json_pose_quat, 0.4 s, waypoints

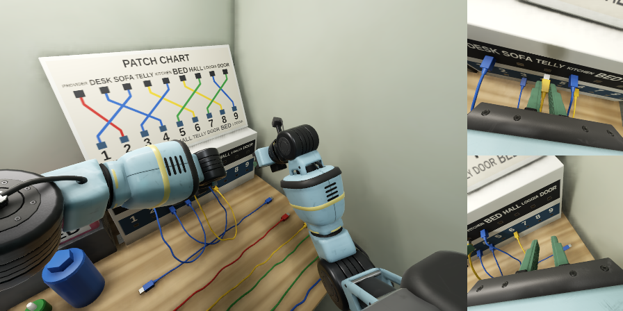R 591 -309 224, 68 1 -74, 1 -100 -1, 25. L 628 -73 176, 64 18 -75, 27 -96 0, 15. Base. Head -22 34. Camera 142 -33 602, 77 -31 -56, -37 -93 0
{"right": {"position": [0.591, -0.309, 0.224], "rotation": [0.004, -0.932, -0.004, -0.363], "gripper": 0.025}, "left": {"position": [0.628, -0.073, 0.176], "rotation": [0.051, -0.926, -0.127, -0.352], "gripper": 0.015}, "base": [0.000, 0.000, 0.000], "head": [-0.380, 0.592]}

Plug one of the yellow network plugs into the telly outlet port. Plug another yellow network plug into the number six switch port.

{"left": {"position": [0.645, -0.067, 0.176], "rotation": [0.057, -0.925, -0.130, -0.352], "gripper": 0.000}, "head": [-0.377, 0.597]}
